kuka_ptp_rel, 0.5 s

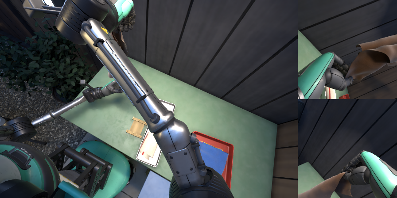R joints 128 46 -90 108 75 -66 52, 529 -69 1284, 35 11 -93, 89 29 37, 0, tips 16 42 125, 24 50 126, 3 48 126, -12 47 122, -27 49 109. L joints 15 7 -26 79 136 -36 -19, 508 -67 950, -5 -94 35, -100 6 1, 6, tips 15 -34 124, 21 -53 126, 4 -57 125, -12 -60 122, -28 -62 109. Torso joints 285. Base. Camera 238 -305 1560, 41 15 -90, 45 -89 5

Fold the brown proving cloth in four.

L: GRIP(0.1)
L: SET_thumb({thumb_x 0.1, thumb_y -4.8, thumb_z 0.3})
L: SET_index({index_x 0.1, index_y 4.4, index_z -1.8})
L: SET_middle({middle_x 0.0, middle_y 7.2, middle_z 0.4})
L: SET_ring({ring_x -0.1, ring_y 9.5, ring_z 0.2})
L: SET_little({little_x -0.3, little_y 8.5, little_z 0.1})
